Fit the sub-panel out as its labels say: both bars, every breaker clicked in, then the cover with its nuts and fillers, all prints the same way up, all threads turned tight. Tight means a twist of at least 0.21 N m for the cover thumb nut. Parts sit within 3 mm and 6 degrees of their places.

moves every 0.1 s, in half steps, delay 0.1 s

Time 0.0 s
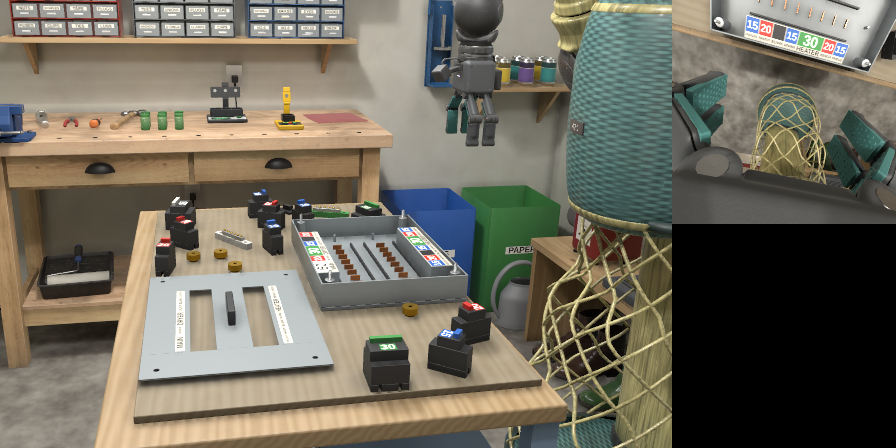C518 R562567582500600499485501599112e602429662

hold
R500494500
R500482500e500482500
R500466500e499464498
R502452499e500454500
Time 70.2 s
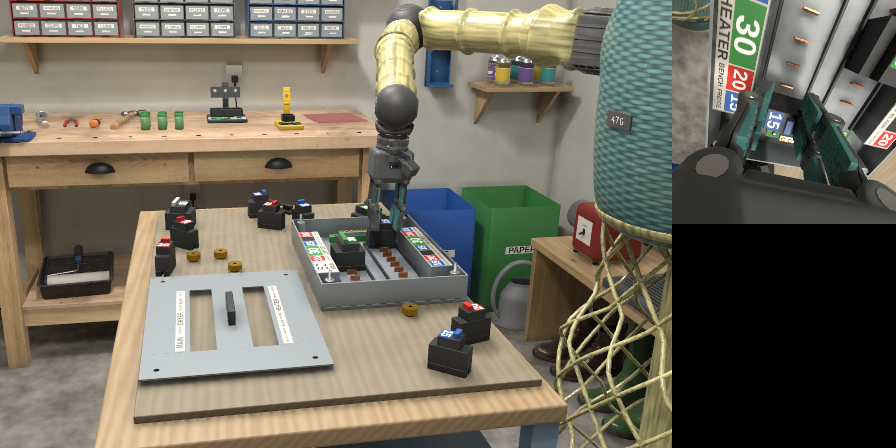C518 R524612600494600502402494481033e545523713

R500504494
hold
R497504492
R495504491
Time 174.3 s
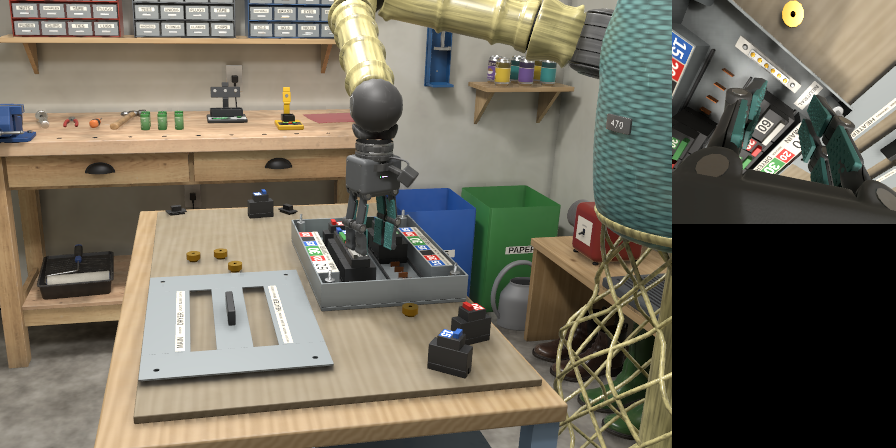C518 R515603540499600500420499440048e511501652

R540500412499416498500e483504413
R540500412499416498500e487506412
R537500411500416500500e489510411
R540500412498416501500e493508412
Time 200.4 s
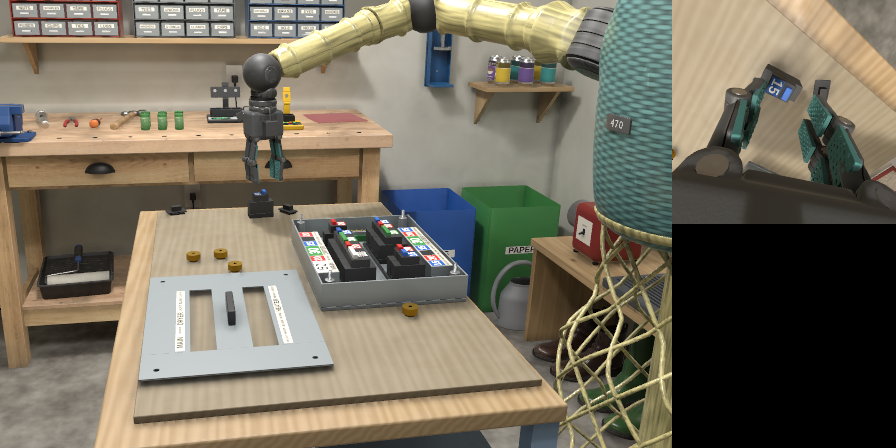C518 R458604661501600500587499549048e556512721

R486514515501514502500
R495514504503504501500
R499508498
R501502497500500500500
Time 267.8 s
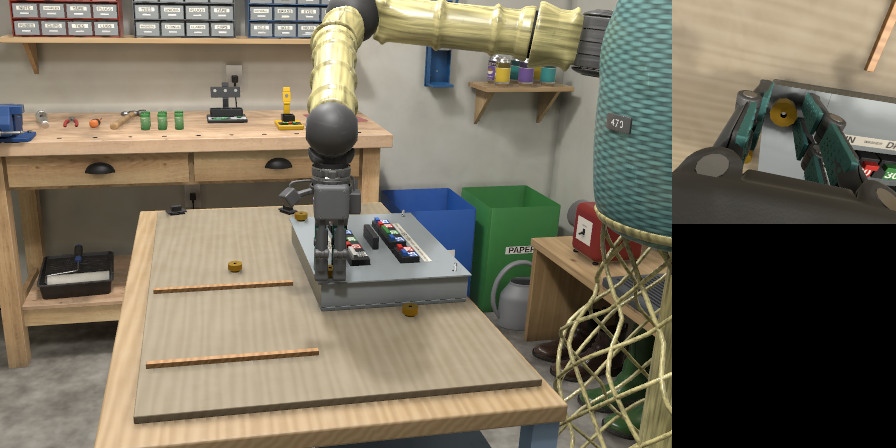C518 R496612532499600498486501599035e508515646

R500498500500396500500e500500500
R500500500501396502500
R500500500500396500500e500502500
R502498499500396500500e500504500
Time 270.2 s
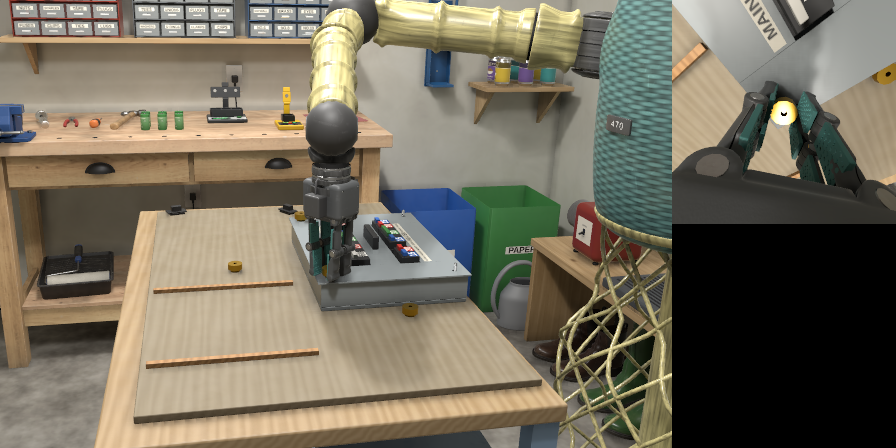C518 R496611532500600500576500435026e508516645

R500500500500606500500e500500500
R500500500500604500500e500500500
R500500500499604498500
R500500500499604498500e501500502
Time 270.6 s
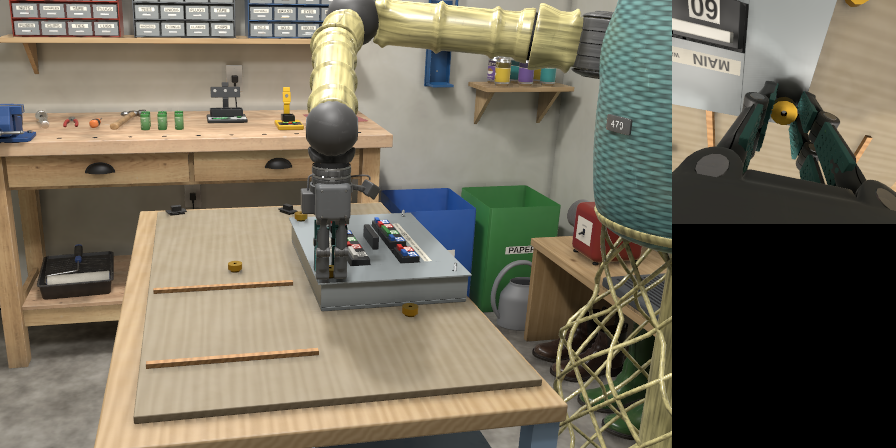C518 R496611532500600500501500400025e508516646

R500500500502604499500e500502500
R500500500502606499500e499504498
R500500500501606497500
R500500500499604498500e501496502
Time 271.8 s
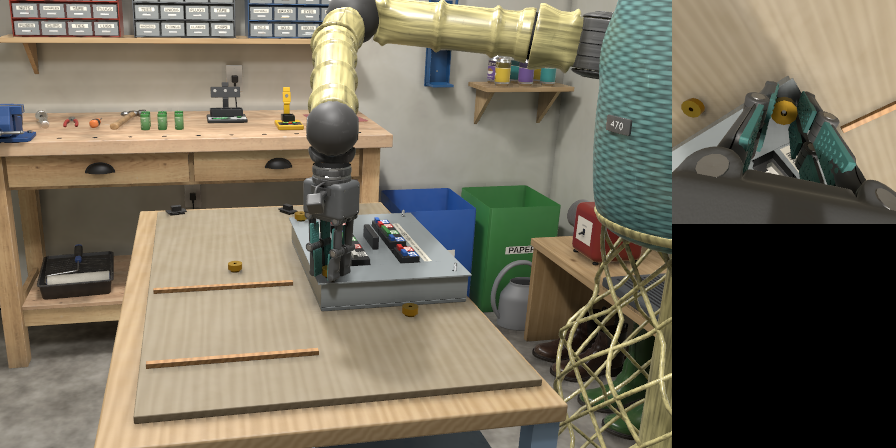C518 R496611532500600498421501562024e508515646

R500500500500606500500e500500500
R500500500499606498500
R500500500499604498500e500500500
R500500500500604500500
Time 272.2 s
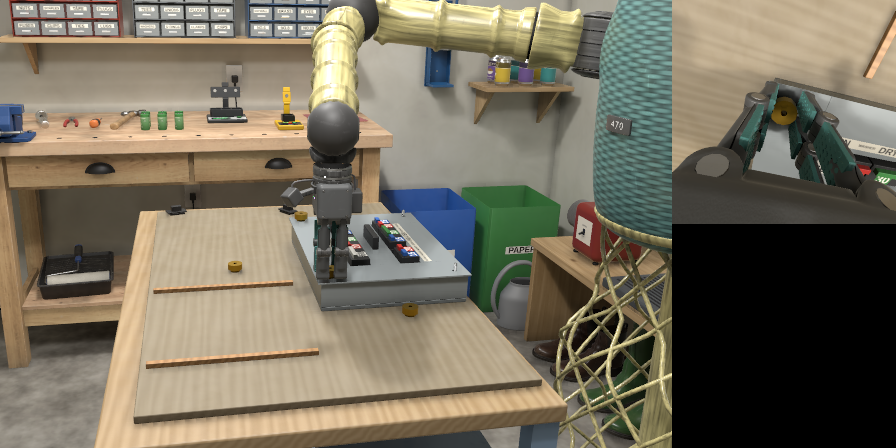C518 R496611532499600499497501600024e508514646

R500500500500606500500e500498500
R500500500500606500500e499504498
R500500500499598498500
R500500500499580498500e500500500
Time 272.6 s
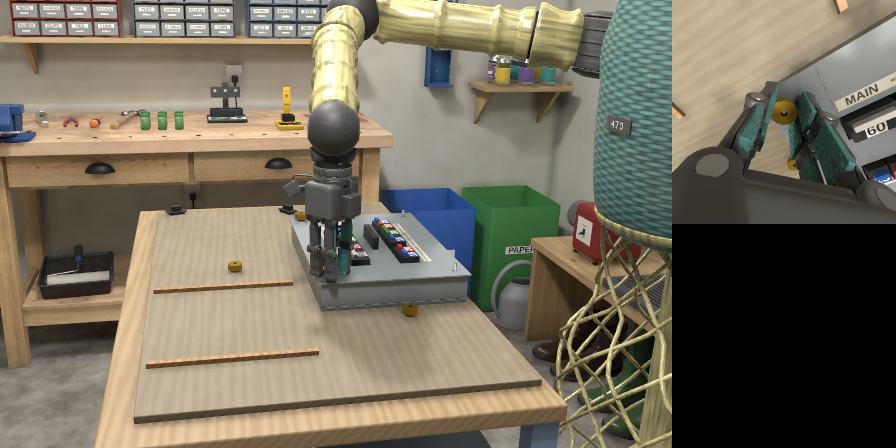C518 R496611532499600499568501574024e508514645

R500500500502554499500
R500500500502526499500
hold
hold
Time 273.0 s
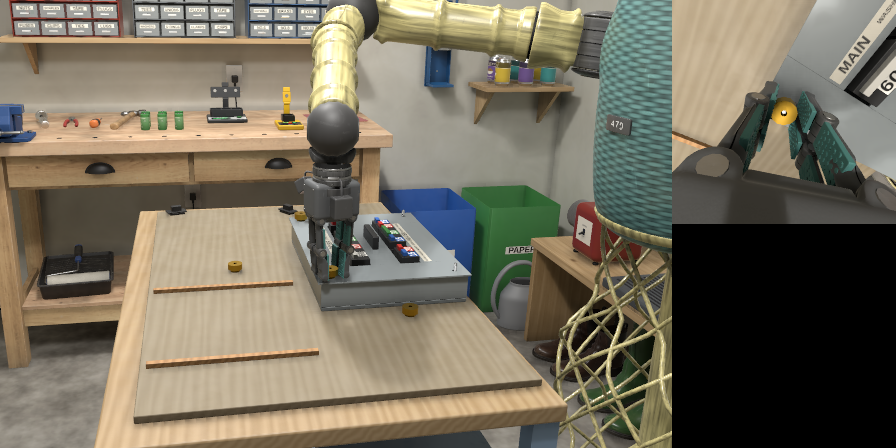C518 R496611532499600500592501539024e508514645

R500500500500474500511
R500500500500446500500e500502500
R500500500500422500500e500504500
R500500500500406500500e500504500
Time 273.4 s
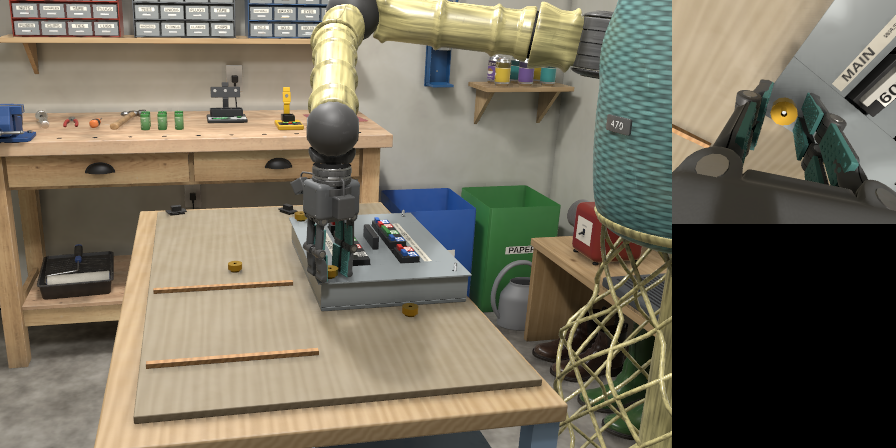C518 R496611532499600499583501556035e508514645

R500498500500396500500e500502500
R502500499500394500500e500506506
R502500499498394501500
R501500497498396501500e500502500
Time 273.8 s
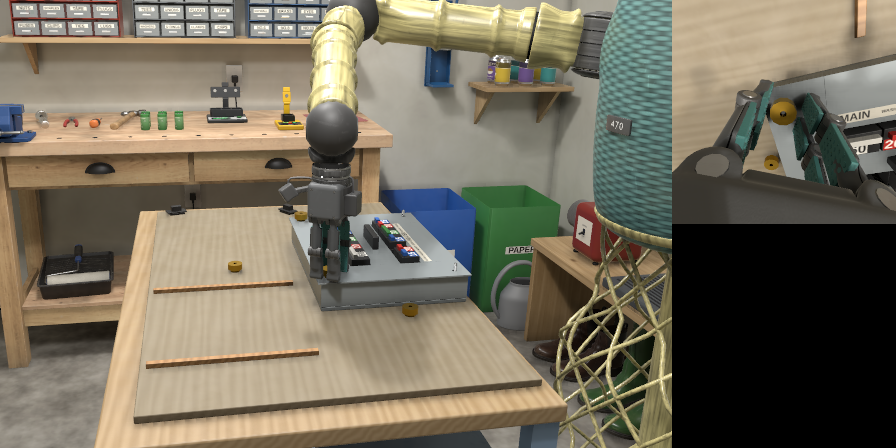C518 R496611532500600499524501597035e508515645

R499498498501396502500e500502500
R500500500501396502500e500502500
R500500500500396500500e500502500
R502500499500396500500e500502500
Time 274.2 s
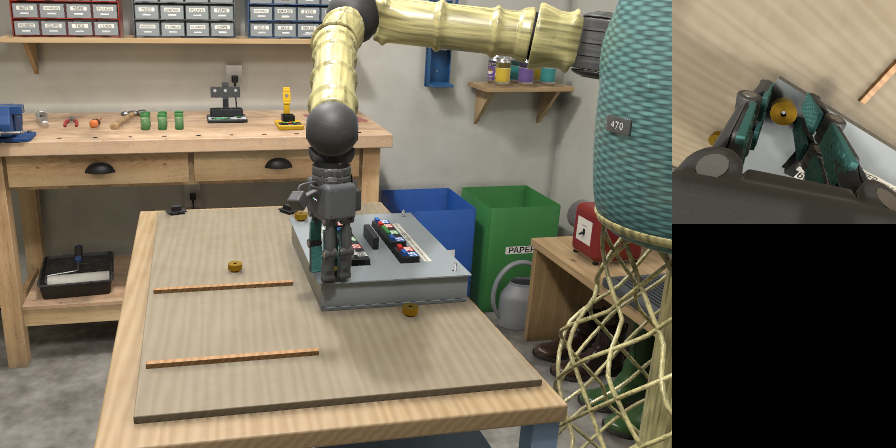C518 R496611532500600499457501590035e508515646

R502500499498396501500e500502500
R500498500498396501500e500502500
R500500500501394502500e500504500
R502500499501394502500e499504498
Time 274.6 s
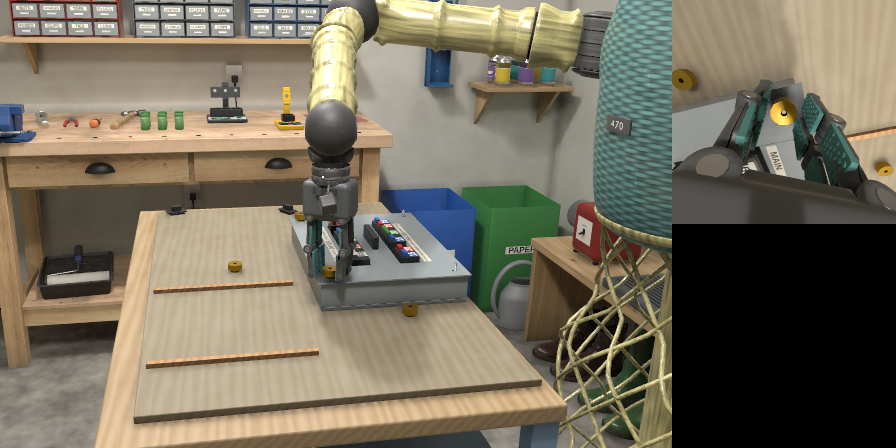C518 R496611532500600498403501525035e508515646

R502500499500396500500e499502498
R500498500500396500500e499500498
R500502500500394500500e499504498
R499500498498394501500e500502500
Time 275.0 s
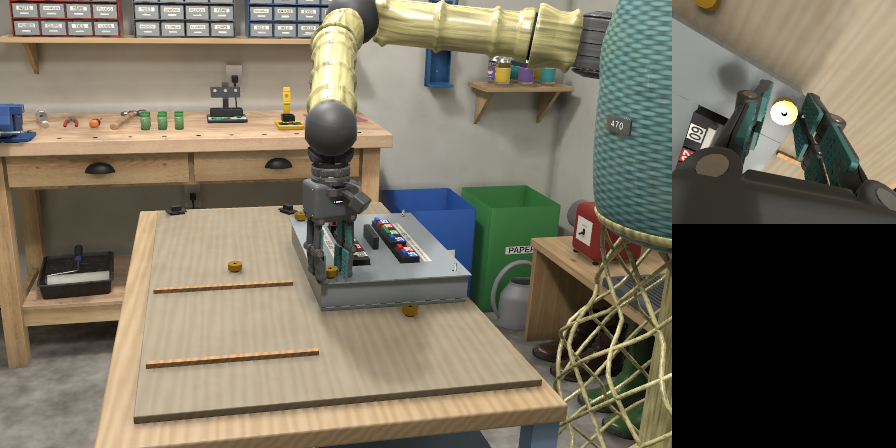C518 R496612532501600499413500450035e508516646

R500500500498396501500e500504500
R500498500501398502500e500500500
R500498500501396502500e499502498
R502498499500394500500
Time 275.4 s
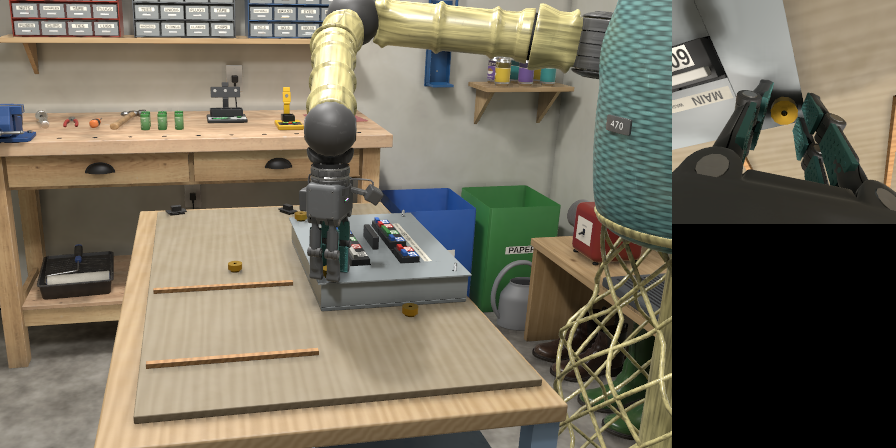C518 R496612532501600500474500404035e508516646

R500500500500396500500e500498500
R500500500498396501500e500506500
R500500500498396501500e500506500
R500498500500408500500
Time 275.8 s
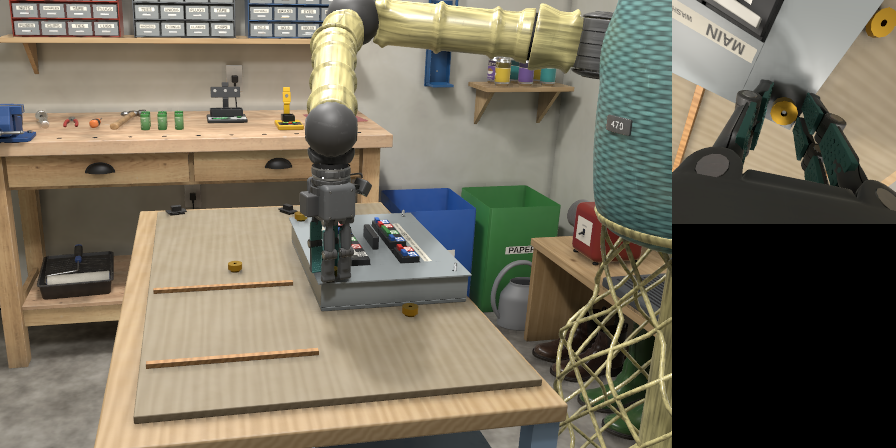C518 R496612532500600500549500413035e508516646

R502500499501428502486e500500500
R501498497500472500500
R500500500500524500500
R500498500500566500500e500500500
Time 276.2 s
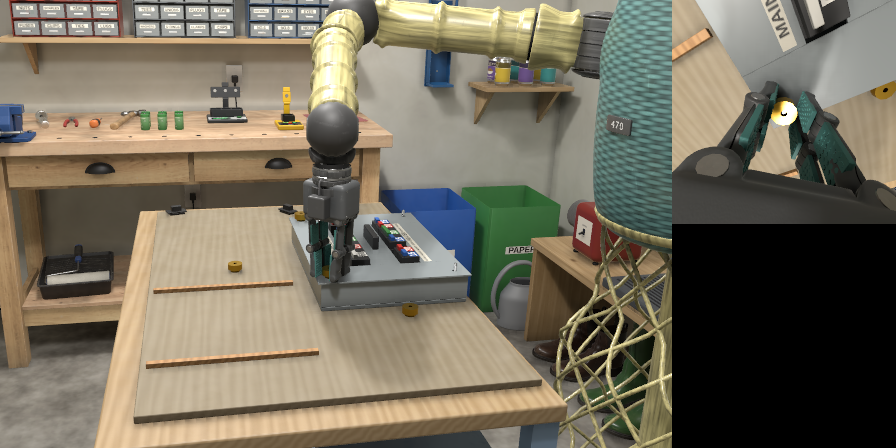C518 R496612532500600500585500447024e508517646

R500498500500592500500e500504500
R500498500500602500497e500504500
R500498500500604500500
R500498500500606500500e501496502
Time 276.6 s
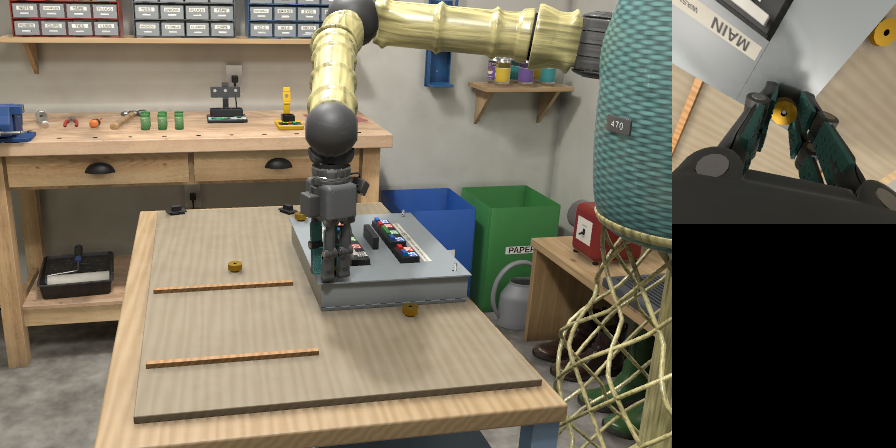C518 R496612532500600500539500408024e508517646

R500498500500604500500e500504500
R500498500500604500500
R500498500499604498500e501496502
R500500500501604497500e500500500
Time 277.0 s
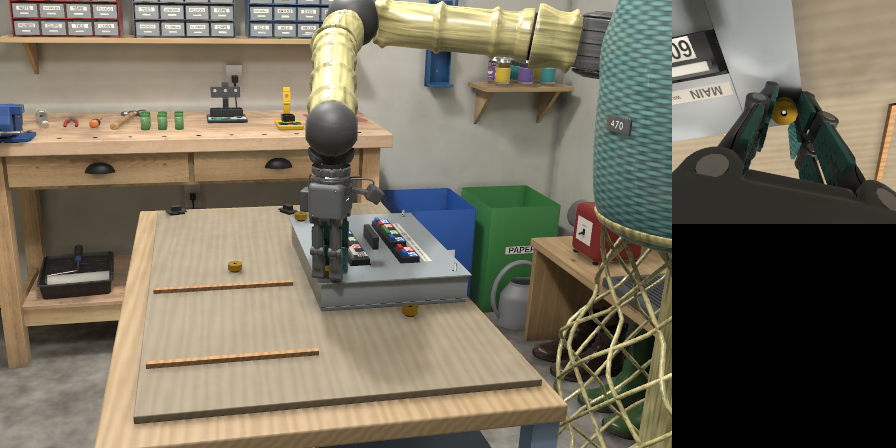C518 R496612532500600499472499404023e508516646

R500500500502604499500e500498500
R500498500502604499500e500498500
R500498500500606500500
R500498500500606500500e501496502
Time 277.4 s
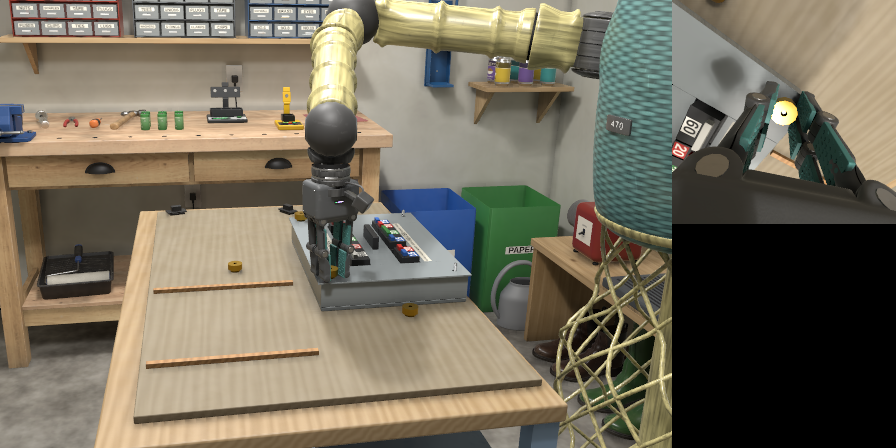C518 R496612532501600499409500459023e508516646

R500500500502604499500e499504498
R500500500501604497500
R500500500500604500500e500498500
R500500500500604500500
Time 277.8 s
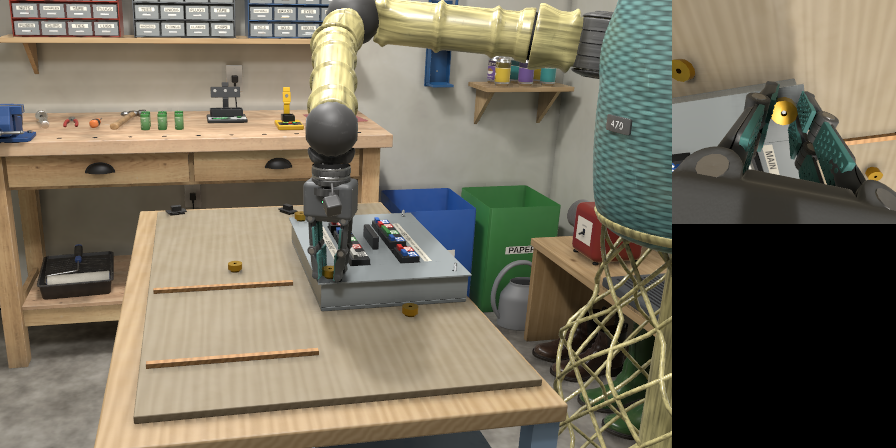C518 R496612532500600499407501536023e508515646

R500500500499606498500e501498502
R500498500499604498500e501498502
R500498500502604499500e499502498
R500498500502604499500
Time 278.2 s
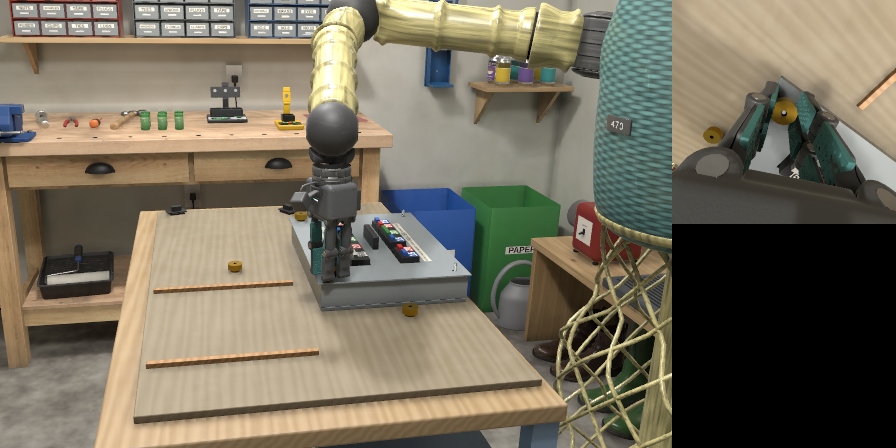C518 R496612532500600498459501591023e508515646

R500500500500606500500e500498500
R500500500500604500500
R500500500500604500500e500500500
R500500500500604500500
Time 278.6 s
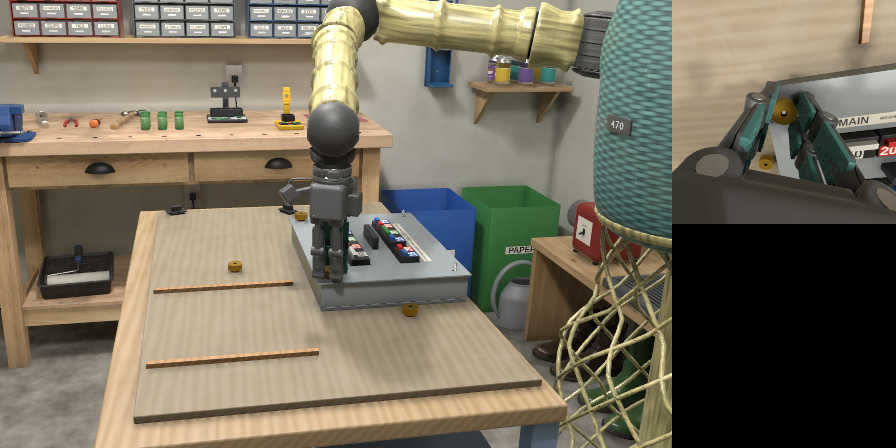C518 R496612532499600499535501594023e508514645

R500500500500596500500e500500500
R500500500500578500500
R500500500499554498500e500500500
R500500500500526500500
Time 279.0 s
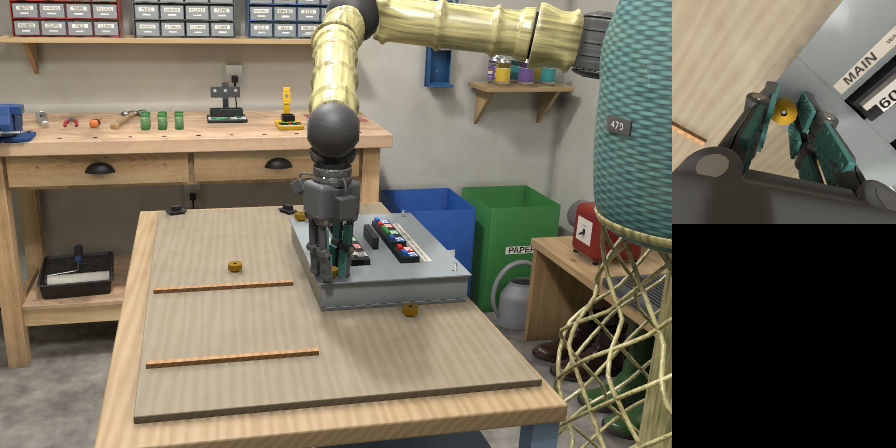C518 R496612532499600500587501550023e508514645

R500500500500508500500
hold
hold
R500500500500476500512e499506498
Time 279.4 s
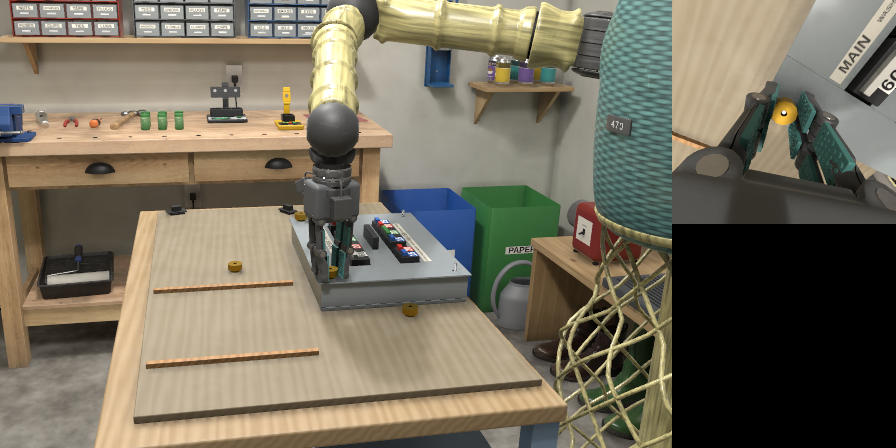C518 R496612532499600499592501539023e508514645

R500500500500450500500
R500498500500426500500e500502500
R502498499501410502500e500502500
R502500499501402502500e500502500
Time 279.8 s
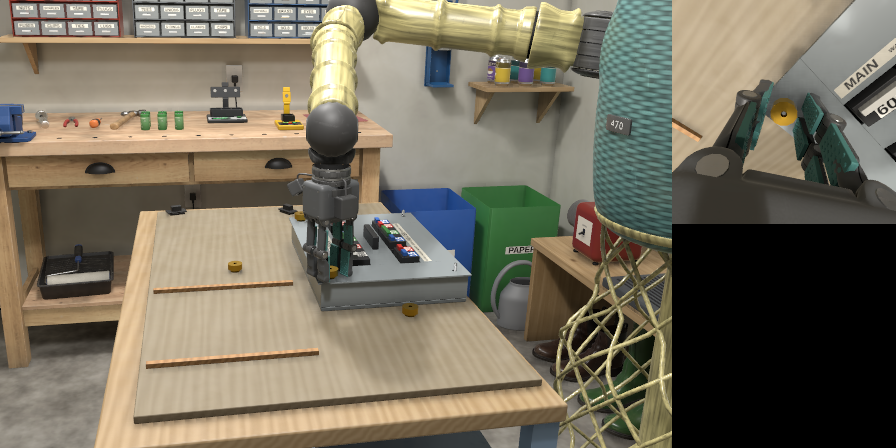C518 R496612532500600499574501567036e508514645

R499500498500400500500e500500500
R499500498500398500500e500502500
R500498500500398500500e500504506
R502498499500398500500
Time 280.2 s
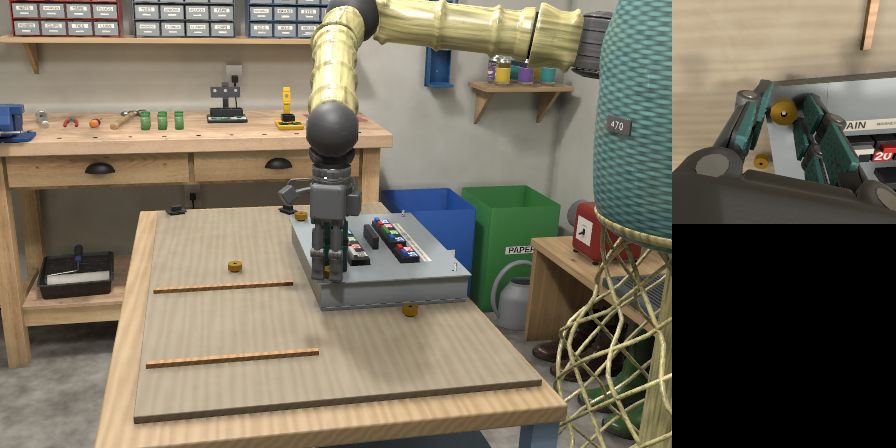C518 R496612532499600499510501600036e508515645

R502500499498400501500e501502502
R502502499498400501500e501508502
R500500500500400500500e500504500
R500498500501400502500e499504498
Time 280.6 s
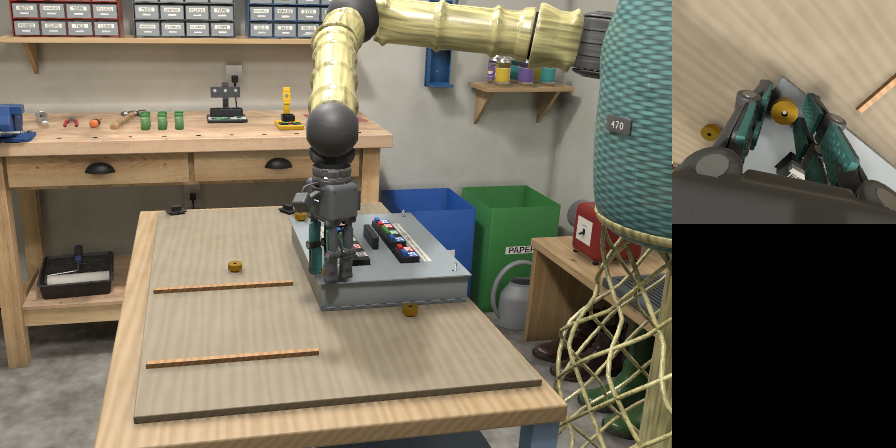C518 R496612532500600498446501584036e508515646

R502500499501400502500
R500500500500398500500e500502500
R500498500500400500500
R500500500500400500500e500502500
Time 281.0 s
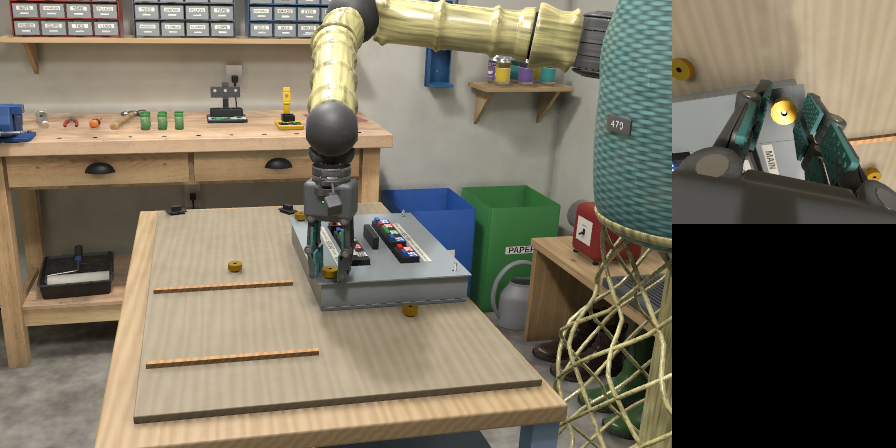C518 R496612532500600499403500525036e508515646

R499498498498400501500e500504500
R502500499498398501500e500504500
R502500499501398502500e499502498
R500500500501400502500
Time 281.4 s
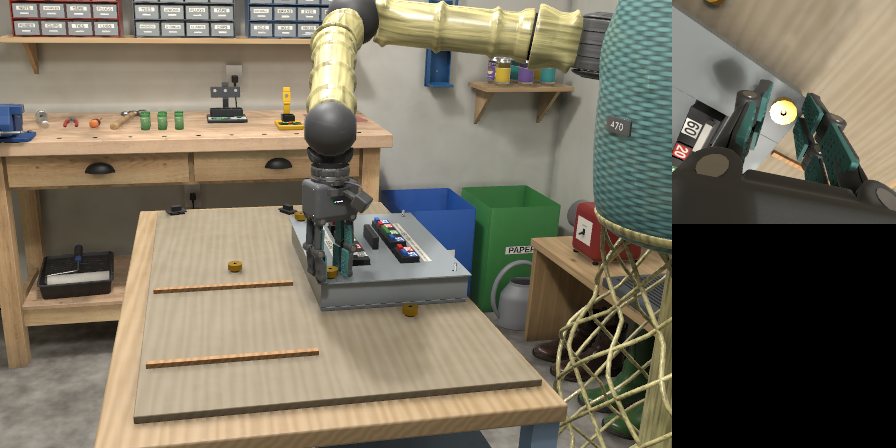C518 R496611532501600499417500444036e508516646

R500500500500400500500e499502498
R500498500500398500500e499508504
R500500500500400500500
R500500500498416501500e501500502
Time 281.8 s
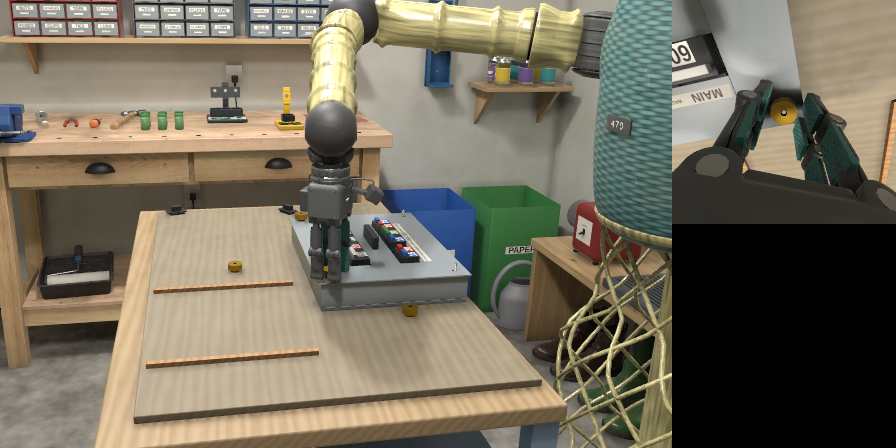C518 R496612532501600500478500403036e508516646

R501500497498446501486
R500498500500494500500
R500498500500538500500e500500500
R500498500500576500500e500504500
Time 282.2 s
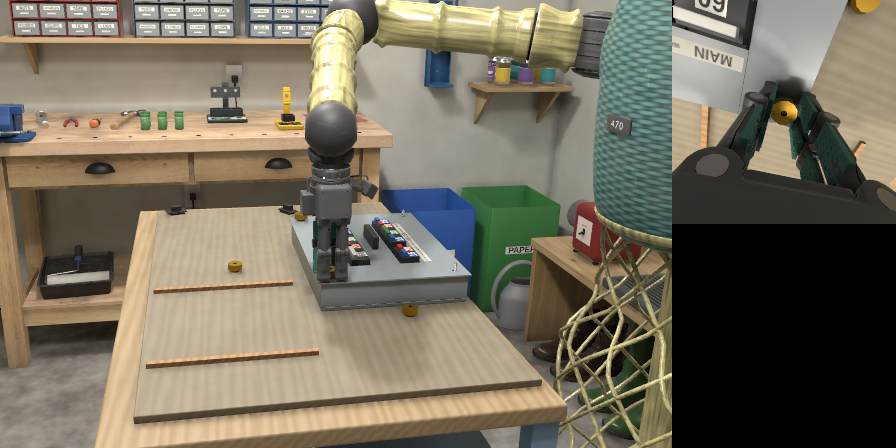C518 R496612532501600499519499402026e508516646

R500498500502596499500
R500500500502602499496e500498500
R500500500500606500500e501502502
R500500500500604500500e501498502
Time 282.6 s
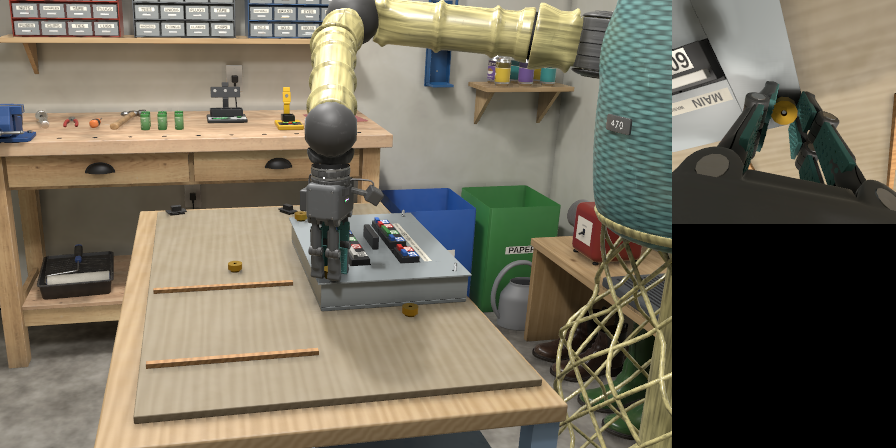C518 R496612532501600499453500412024e508516646

R500500500500604500500e500498500
R500500500500604500500e500500500
R500500500499602498500e501498502
R500500500499604498500e501498502
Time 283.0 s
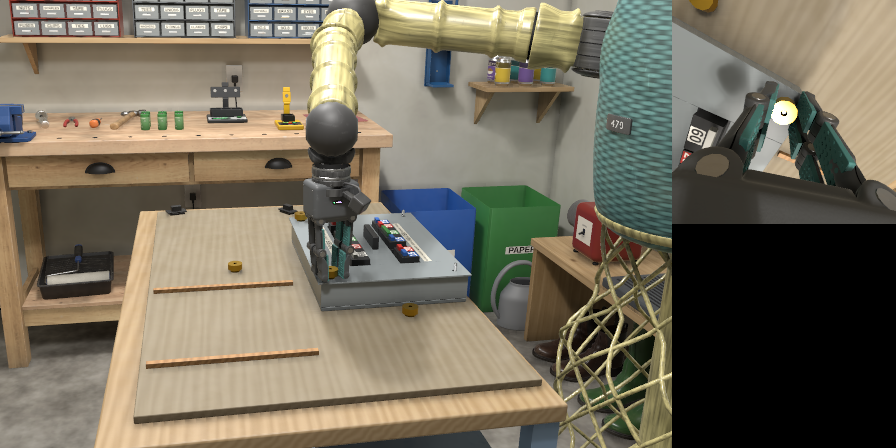C518 R496612532500600499408500461024e508516646

R500500500501604497500e500500500
R500500500501604497500e500498500
R500500500502604499500e499500498
R500500500500596500500
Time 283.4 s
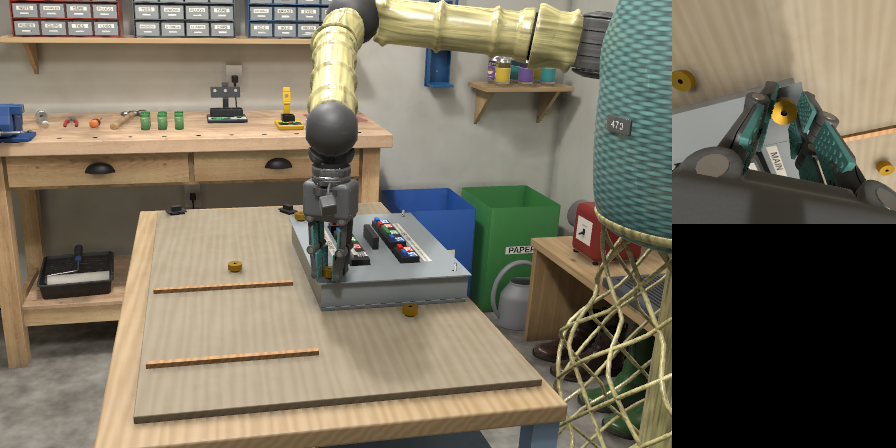C518 R496612532500600499407501536024e508515646

R500500500500578500500e500498500
R500500500500568500500
R500500500499564498500e501498502
R500500500499564498500e500504500
